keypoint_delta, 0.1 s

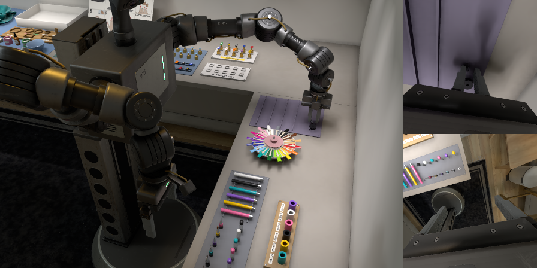R -119 738 612, 0 100 0, -34 0 -94, 110. L 429 1002 1305, 0 100 0, 95 0 -32, 19. Base. Camera 1023, -2 63 77, 100 3 0

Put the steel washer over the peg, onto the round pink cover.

R500500500 L502501499500500501500500501 B500500500
